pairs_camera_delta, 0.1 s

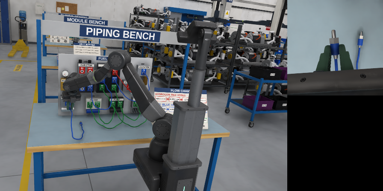R -487 81 1647, -27 79 55, 86 -6 51, 15. Base. Camera 753, 11 -95 -30

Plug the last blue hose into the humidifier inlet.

position x=+5 y=-2 z=+42 rotation rx=-2.4 ry=+5.8 rz=+0.7 grip=-15 | base forward=+0 left=+0 turn_left=+0.0
